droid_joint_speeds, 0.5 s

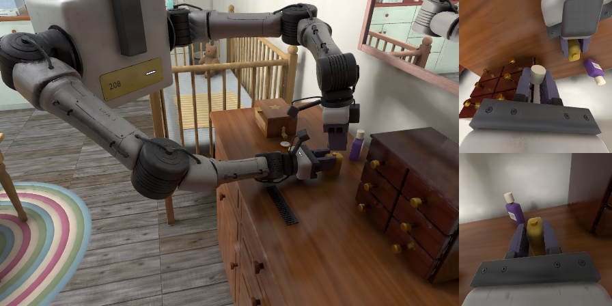R joints 63 -4 -101 66 128 34 125, 586 236 60, 68 74 0, 74 -68 0, 28. L joints 95 30 -100 86 83 -79 -108, 625 159 164, 20 5 -98, -26 97 0, 21. Torso joints 370. Base. Camera 804 -528 557, -50 68 -54, 80 59 0

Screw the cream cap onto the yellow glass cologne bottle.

[0.00, 0.00, 0.00, 0.00, 0.00, 0.00, 0.00, 0.77, -0.09, 0.62, -0.06, 0.71, -1.03, 0.89, -0.39, 0.84, 0.000, 0.000, 0.000, 0.000]
